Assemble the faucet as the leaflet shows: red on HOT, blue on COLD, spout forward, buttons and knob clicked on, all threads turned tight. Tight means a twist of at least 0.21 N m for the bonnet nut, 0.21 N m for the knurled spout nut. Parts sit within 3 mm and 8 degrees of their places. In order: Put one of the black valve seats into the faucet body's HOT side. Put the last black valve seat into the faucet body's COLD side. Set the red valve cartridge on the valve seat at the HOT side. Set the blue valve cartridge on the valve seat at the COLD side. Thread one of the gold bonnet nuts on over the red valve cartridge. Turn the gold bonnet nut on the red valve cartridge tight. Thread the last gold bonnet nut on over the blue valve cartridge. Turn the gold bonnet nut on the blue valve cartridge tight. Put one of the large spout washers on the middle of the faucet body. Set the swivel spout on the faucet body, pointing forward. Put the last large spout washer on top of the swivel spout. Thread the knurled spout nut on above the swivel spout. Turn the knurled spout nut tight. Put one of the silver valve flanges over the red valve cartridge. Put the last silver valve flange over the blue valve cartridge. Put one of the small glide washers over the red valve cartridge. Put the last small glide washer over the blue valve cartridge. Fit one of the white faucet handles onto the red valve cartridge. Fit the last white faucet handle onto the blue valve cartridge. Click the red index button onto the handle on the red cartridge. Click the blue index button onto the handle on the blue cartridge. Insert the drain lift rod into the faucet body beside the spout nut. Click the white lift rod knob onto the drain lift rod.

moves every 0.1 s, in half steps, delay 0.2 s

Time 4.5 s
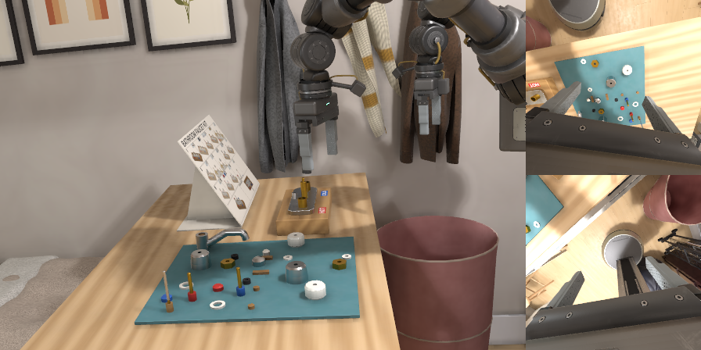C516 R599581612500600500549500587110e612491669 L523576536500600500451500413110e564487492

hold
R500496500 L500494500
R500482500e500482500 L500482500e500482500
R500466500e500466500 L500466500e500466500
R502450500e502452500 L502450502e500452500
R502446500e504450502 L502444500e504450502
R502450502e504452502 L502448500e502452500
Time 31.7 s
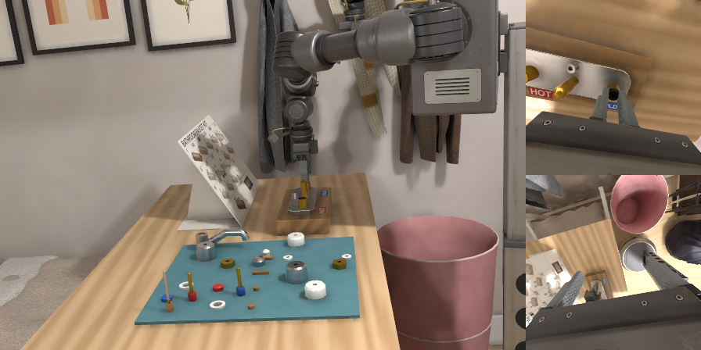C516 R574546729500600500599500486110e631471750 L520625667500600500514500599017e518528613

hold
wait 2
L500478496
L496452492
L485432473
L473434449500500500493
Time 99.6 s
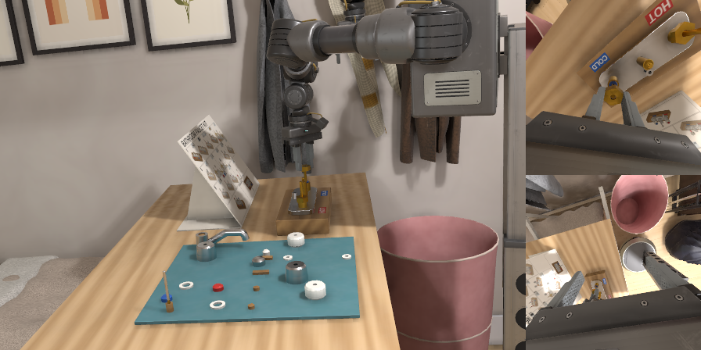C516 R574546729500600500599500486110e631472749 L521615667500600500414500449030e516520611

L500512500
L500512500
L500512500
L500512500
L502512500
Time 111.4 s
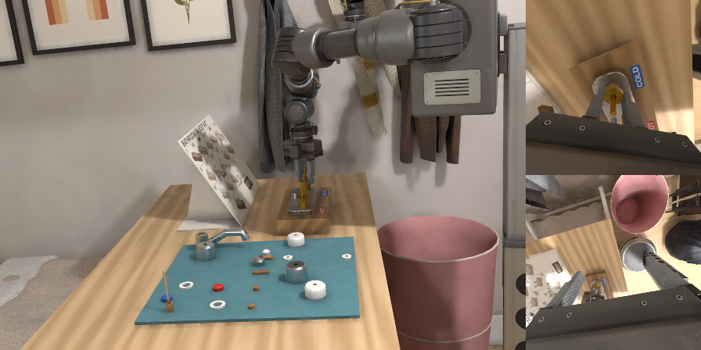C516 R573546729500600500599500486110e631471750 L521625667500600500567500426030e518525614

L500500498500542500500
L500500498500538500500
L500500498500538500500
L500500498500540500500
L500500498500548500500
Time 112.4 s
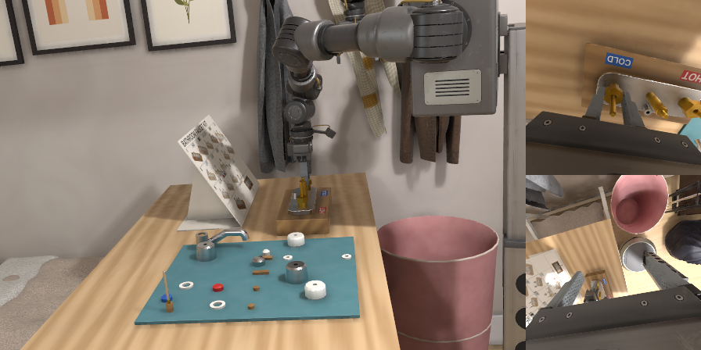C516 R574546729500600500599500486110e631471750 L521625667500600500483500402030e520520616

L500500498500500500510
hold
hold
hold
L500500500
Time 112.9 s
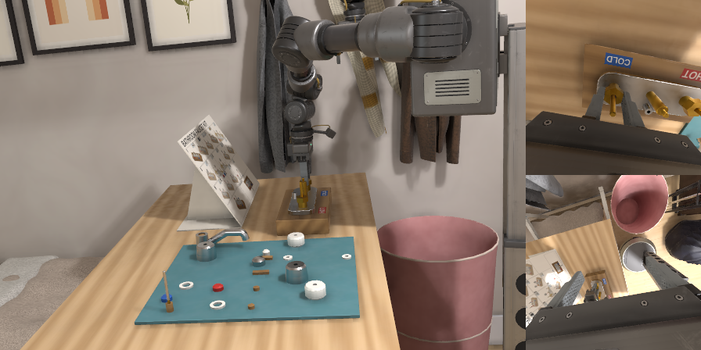C516 R574546729500600500599500486110e631471750 L521626667500600500482500402040e520520616

L500500500500484500500
L502500500500458500500
L500500500500424500500
L500500500500396500500
L498500500500382500500
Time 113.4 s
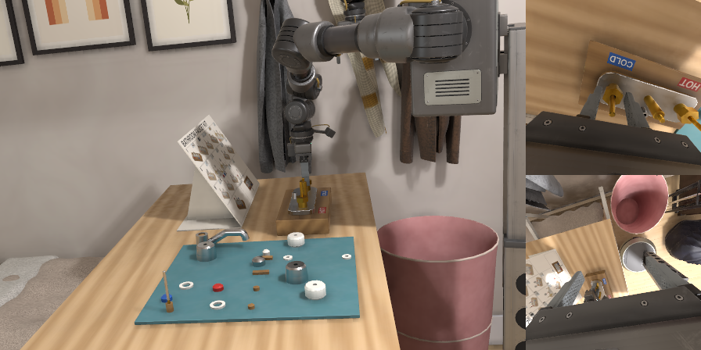C516 R574546729500600500599500486110e631471750 L521626667500600500509500400040e519522615

L500500498500376500500
L500500500500376500500
L500500500500376500500
L500500500500374500500
L500500500500374500500e498522494
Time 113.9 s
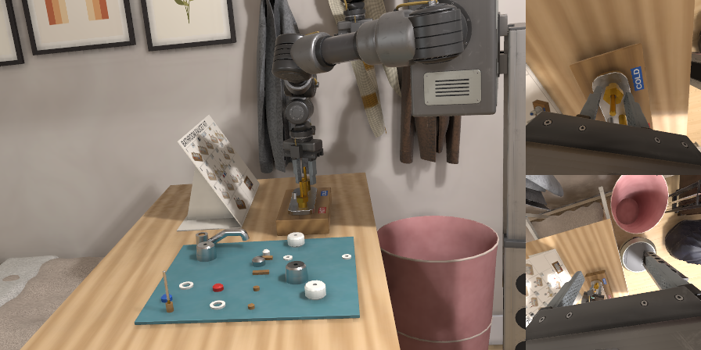C516 R573546729500600500599500486110e631471750 L521626667500600500586499449040e518529613

L500500500500374500500e500510500
L500500498500376500500
L502500500500374500500e498516494
L500500498498374500500e502510500
L500500500498376500500e504500504
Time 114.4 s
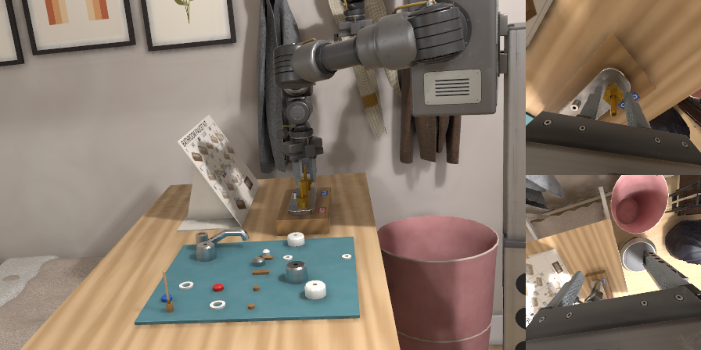C516 R574546729500600500599500486110e631471750 L521626667501600500578499562040e517535610

L500500500500374500500e500500502
L500500500500376502500e500502500
L500500498500374500500e498500500
L500498498500374500500e498500498
L500500498500374500500e500504502
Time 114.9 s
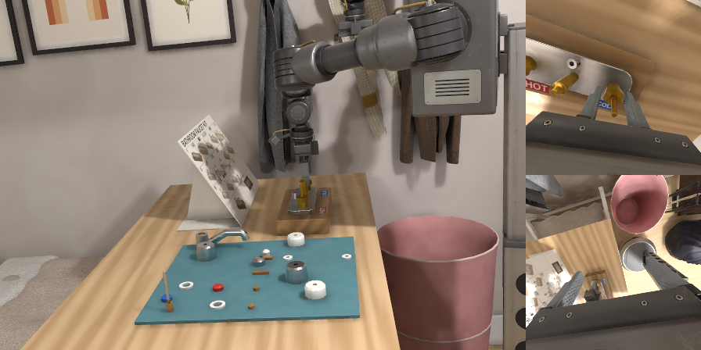C516 R574546729500600500599500486110e631471750 L521626667500600500493500600040e517536611

L500500500500374500500e502502504
L500500500500376500500e502500504
L500498500500376500500e500500500
L502500500500374498500e500498502
L500500500500388498500
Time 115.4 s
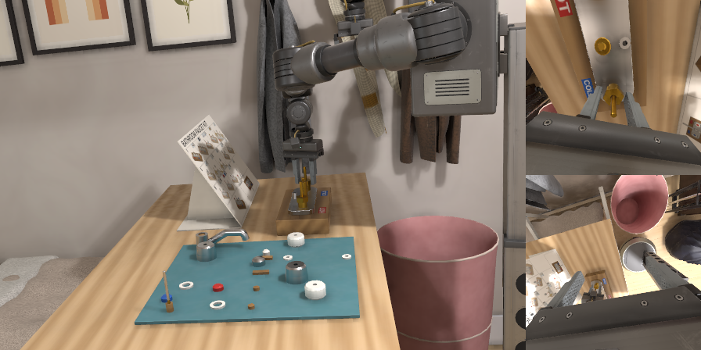C516 R574546729500600500599500486110e631471750 L521626667500600500405500530040e517536611

L500500498500414500482e500496502
L500500498500446500500
L500498500500476500500
L500500500500494500500
hold
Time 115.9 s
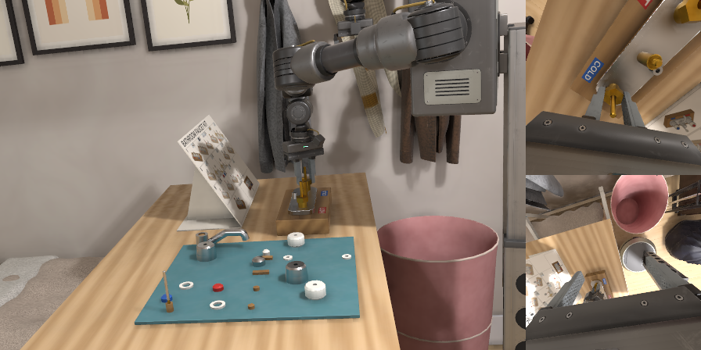C516 R574546729500600500599500486110e631471750 L521626667500600500406500466030e517536611

L500500500500516500500
L500500500500544500500
L500500500500578500500
L500500500500604500500e502470508
L502500500500618500500
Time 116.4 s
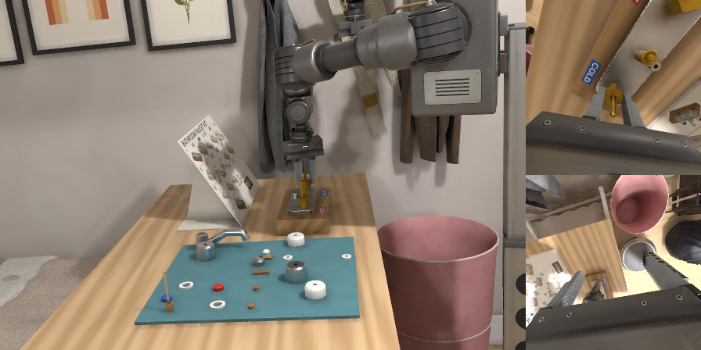C516 R574546729500600500599500486110e631471750 L521626667500600500401500485030e517535611

L502500500500626500500
L502500500500626500500
L502500500500626500500
L502500500500626500500e504488504
L502500500500626500500e502496500
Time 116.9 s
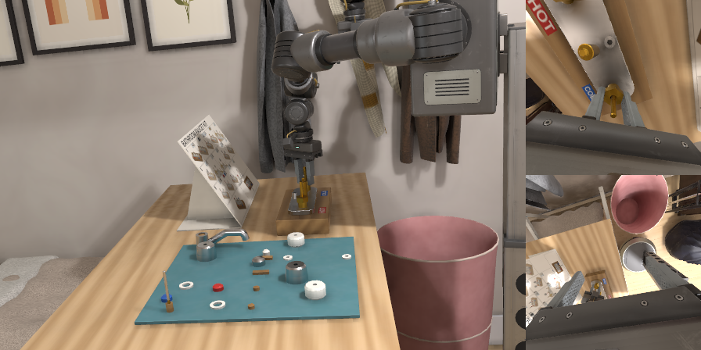C516 R573546729500600500599500486110e631471750 L521626667500600500437500577030e518527613

L502500498500626500500e500500500
L502500498500628500500e500502498
L502500498500626500500e500502500
L502500498500628500500e500502498
L502500498500626500500e500502498
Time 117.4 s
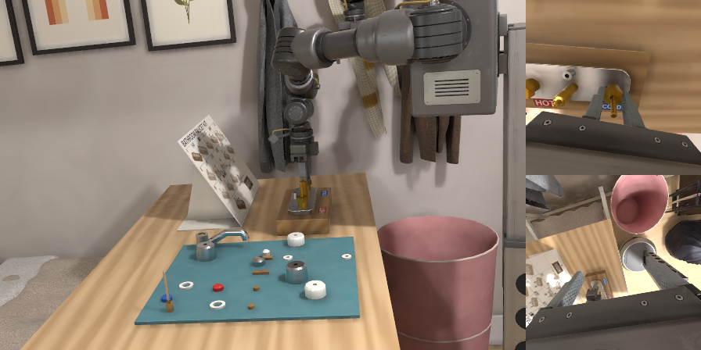C516 R573546729500600500599500486110e631471750 L521626667500600500540500592030e518526614

L502500498500626500500e500502498
L502500498500626500500e500502498
L502500498500626500500e500502500
L502500496500624500500e498500498
L500500496500626500500e498500498
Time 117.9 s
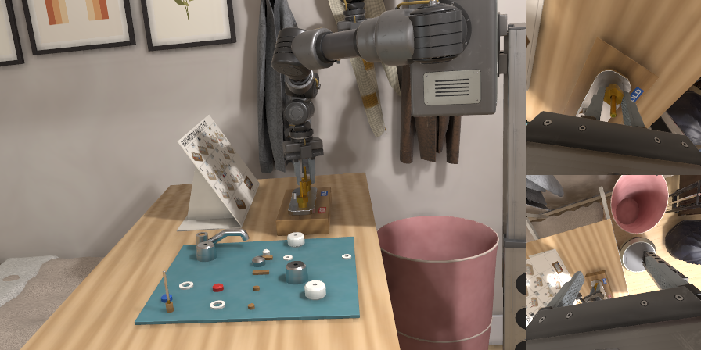C516 R573546729500600500599500486110e631471749 L521626667500600500600500495030e518526614

L500500498500626500500e500498498
L500500498500626500500e500502500
L500500498500626500500
L500500498500626500500e504484506
L500500498500612500500
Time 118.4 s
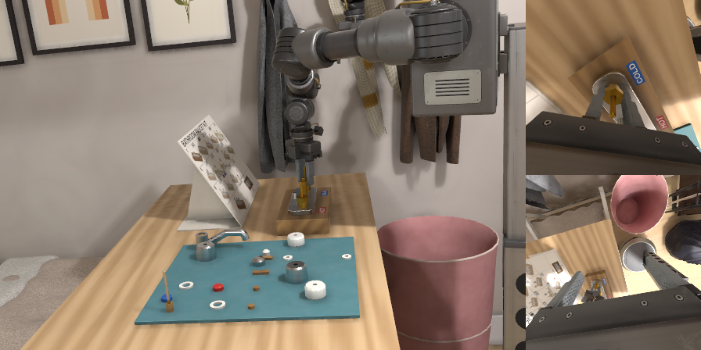C516 R574546729500600500599500486110e631471750 L521626667500600500552500415030e518526614

L500500498500588500500
L500500498500556500500
L500500498500526500500
hold
hold
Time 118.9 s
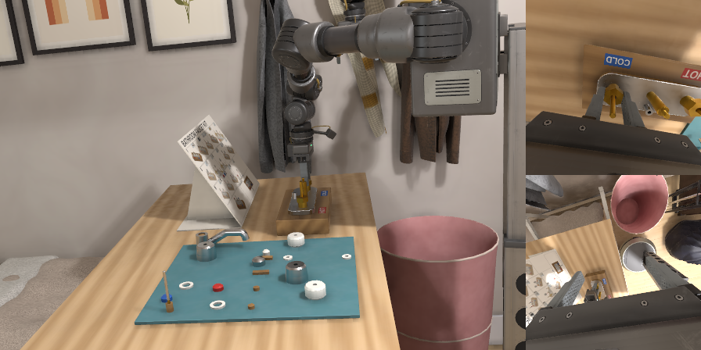C516 R574546729500600500599500486110e631471749 L521626667500600500478500402030e520521615

L500500498500500500510
hold
hold
hold
L500498500500494500500
L500498500500472500500
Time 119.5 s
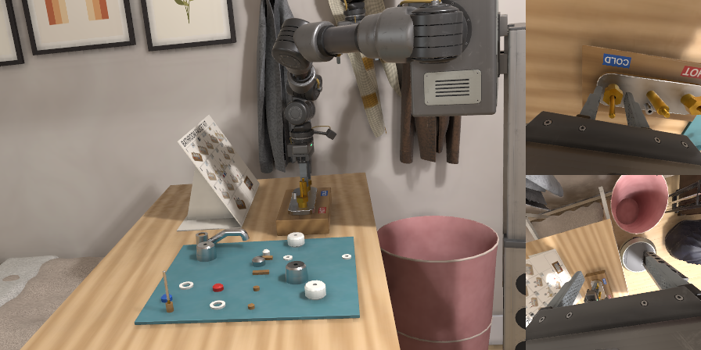C516 R574546729500600500599500486110e631471749 L521626667500600500478500402040e520521615

L500500500500444500500
L500500500500414500500
L498500500500392500500
L500500500500380500500
L500500500500380500500
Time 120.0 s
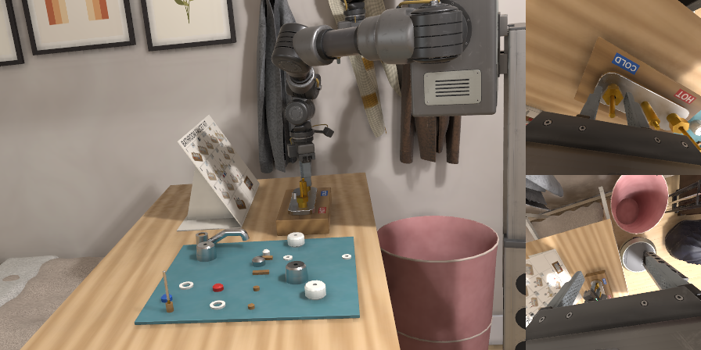C516 R574546729500600500599500486110e631471749 L521626667500600500522500402040e519524614

L500500500500380500500
L500500498500382500500
L500500500500380500500
L500500500500380500500
L500500498500378500500e500520498
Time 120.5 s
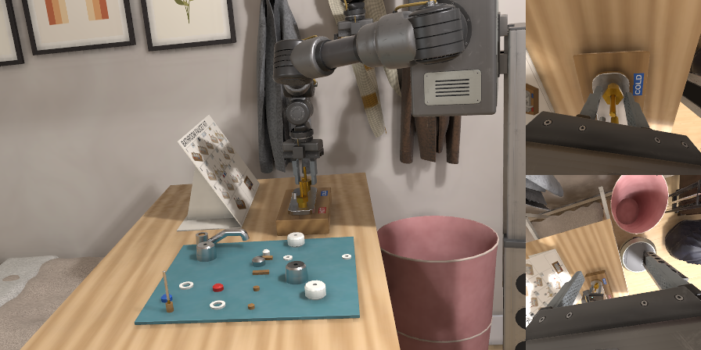C516 R574546729500600500599500486110e631471749 L521626667500600500595500469040e517532612

L500500498498380500500e502508498
L500500500500380500500e500500502
L500500500500378500500e500500504
L500498500500380500500e498500498
L500500500500380500500e500500500
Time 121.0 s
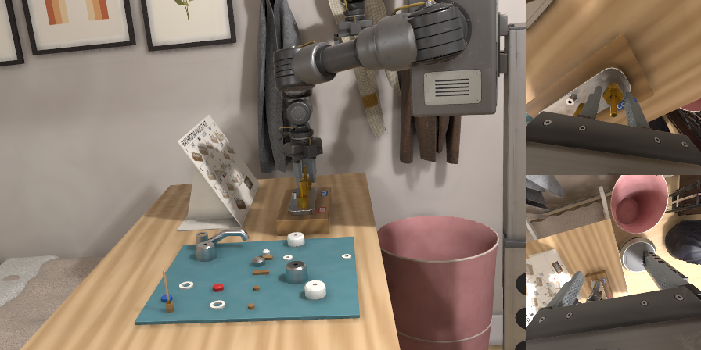C516 R574546729500600500599500486110e631471750 L521626667500600500567500574040e517536611

L500500498500380500500e500498504
L500500498498380500500e502498500
L500500500500380500500e500502500
L500500500500384500500e500498502
L500498500500406500500
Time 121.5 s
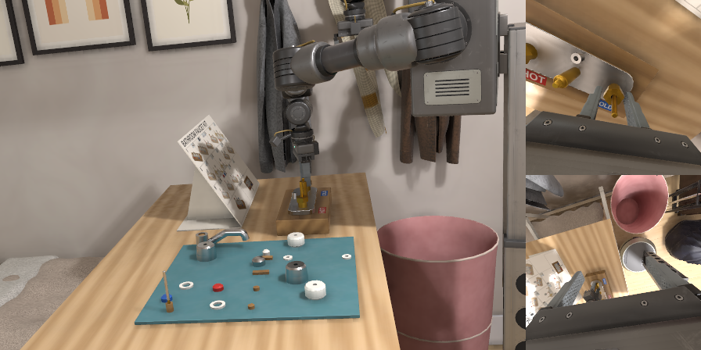C516 R573546729500600500599500486110e631471750 L521626667500600500480500598040e517536611

L500498500500432500482
L500500498500462500500
L500500498
hold
L500500498500506500500
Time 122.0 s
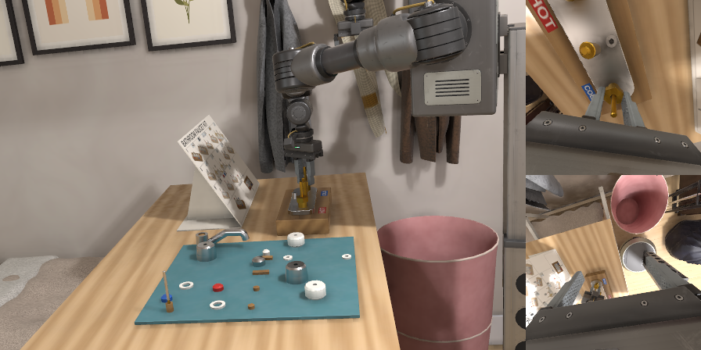C516 R574546729500600500599500486110e631471749 L521626667500600500426500568030e517537610

L500500498500528500500
L500500498500556500500
L500500498500588500500
L500502498500608500500
L500502498500618500500
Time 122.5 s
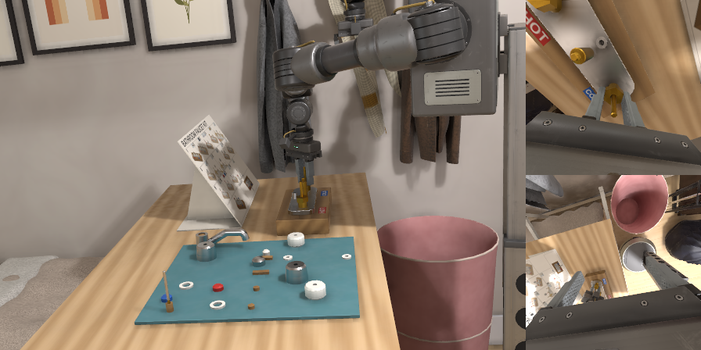C516 R574546729500600500599500486110e631471749 L521626667500600500446500584030e517536610

L500502498500620500500e503464510
L500502498500622500500
L500502498500622500500
L500502498500620500500e506480508
L500502498500620500500e502498504
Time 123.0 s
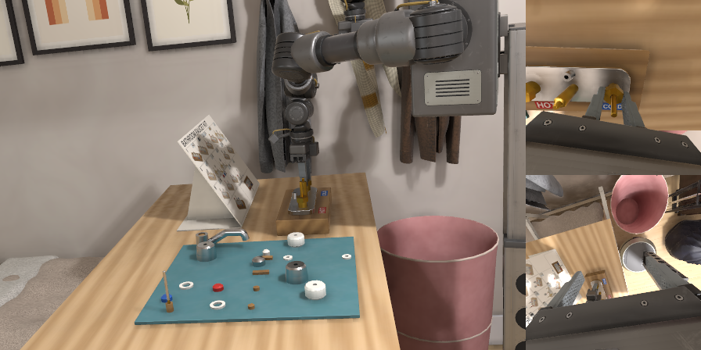C516 R574546729500600500599500486110e631472749 L521626667501600500543500590030e518528613

L500502498500618500500e500506498
L500502498500614500500
L500500498500594500500e502498502
L500500498500574500500
L500500498500554500500e500500500
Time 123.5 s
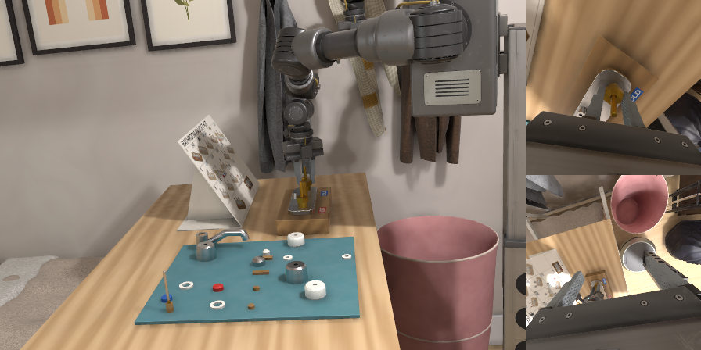C516 R573546729500600500599500486110e631471749 L521626667500600500599500512030e518526614

L502500498500544500500e500502498
L502500498500536500500
L502500498500532500500e500502498
L502500498500528500500
L502500498500526500500
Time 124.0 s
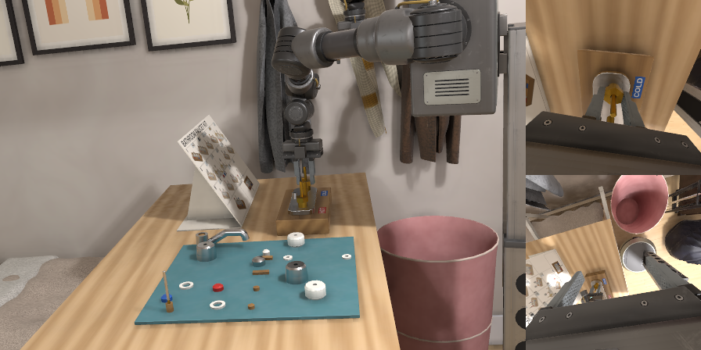C516 R573546729500600500599500486110e631471750 L521626667500600500595500469030e518525614

L502500498500524500500e498506496
L502500498500524500500
L502500498500524500500
L502500498500524500500
L502500498500524500500
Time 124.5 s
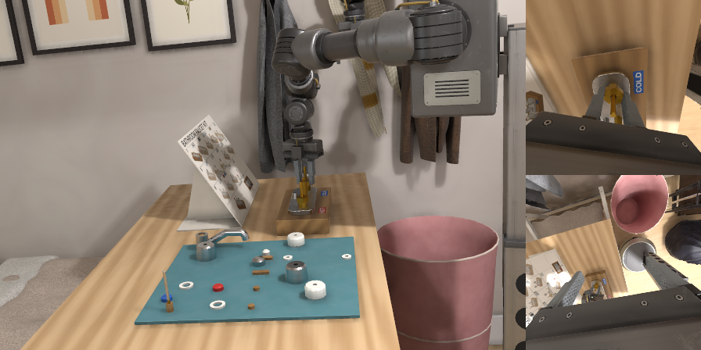C516 R573546729500600500599499486110e631472749 L521626667500600500586500449030e518526614

L502500498500524500500e500502500
L502500498500524500500
L502500498500524500500e498510496
L502500498500520500500
L500500498500500500500
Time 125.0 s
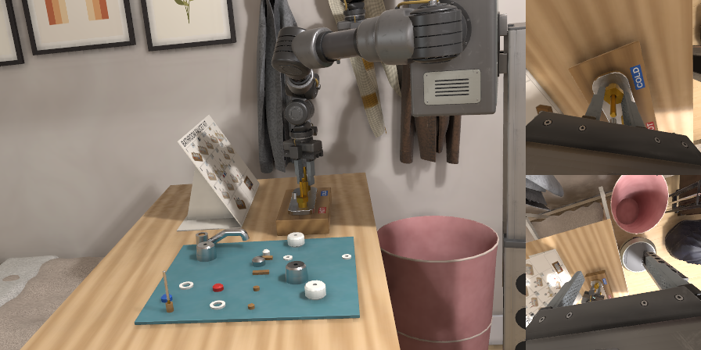C516 R573546729500600500599500486110e631471750 L521626667500600499574500433030e519525614

hold
hold
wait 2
L500500498500500500500
L500500498500512500500
L500500498500524500500
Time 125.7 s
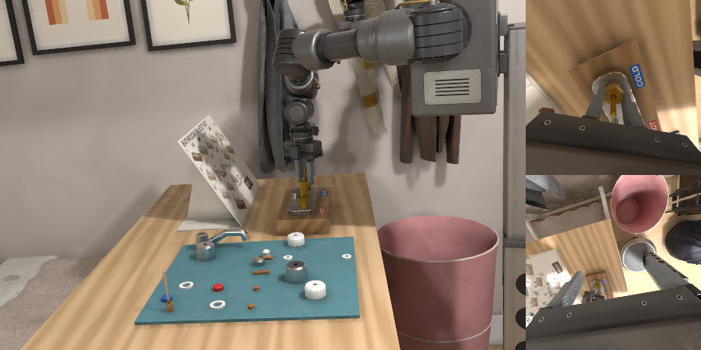C516 R574546729500600500599500486110e631471750 L521626667500600500572500431030e518526614

L500500498500522500500
hold
hold
hold
hold
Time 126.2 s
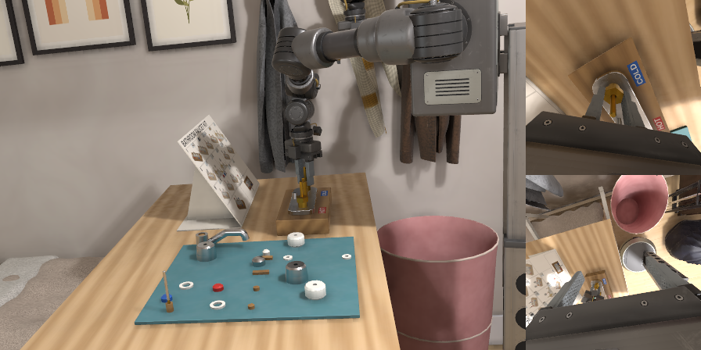C516 R574546729500600500599500486110e631471750 L521626667500600500564500423030e519526614

L500500498500502500510
L500500498500502500509
hold
hold
hold
hold
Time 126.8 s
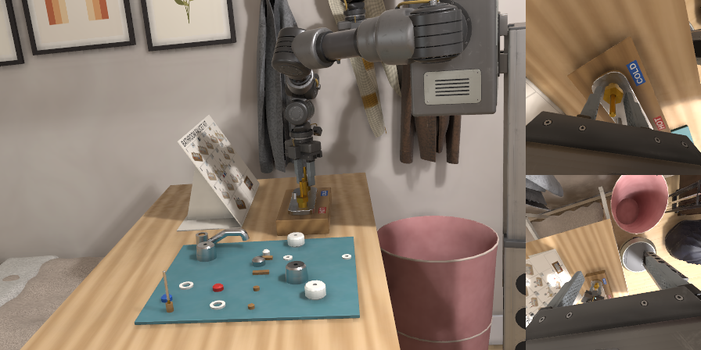C516 R574546729500600500599500486110e631471750 L521626667500600500564500423039e518526614

L500474500
L500448498
L491424487500496500500
L481418471500490500500
L463432444500480500500
L448456419500472500503
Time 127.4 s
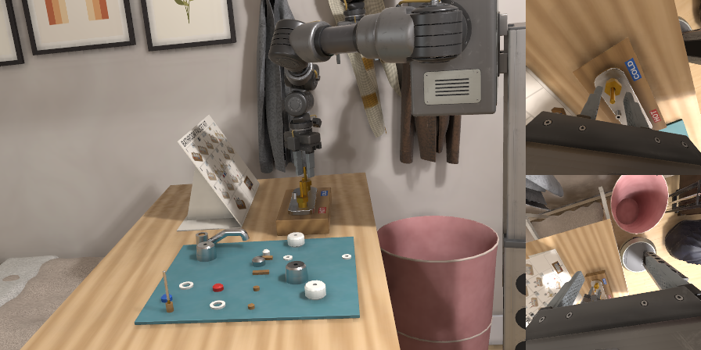C516 R574546729500600500599500486110e631471750 L520615666500600500565500424039e515516610

L435486398500462500500
L430506390500454498500
L426520384500448498500
L426522386500446500500
L428524384498444500500
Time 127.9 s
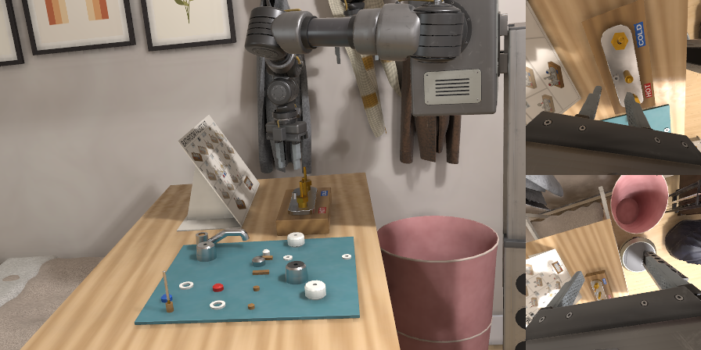C516 R573546729500600500599500486110e631471750 L506609644500600500585500447042e499513586

L428522386498442500500
L428524386500440500500
L428524386500438500500
L426524386500438500500
L426522384500438500500
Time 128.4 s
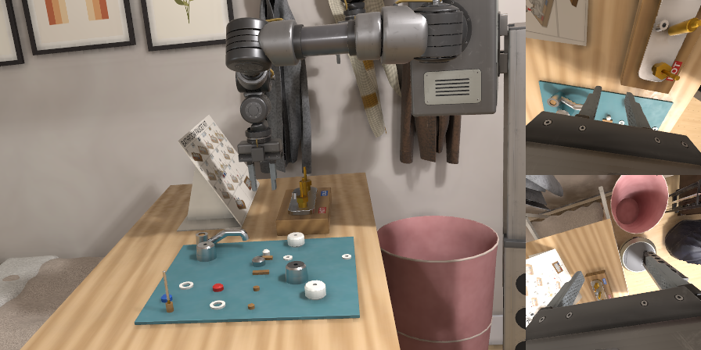C516 R574546729500600500599500486110e631471750 L489614618500600500599500489042e492517564

L428522386500438500500
L428522386500440500500
L428524386498444500500
L428524388500448502500
L426522388500450502500e509512444
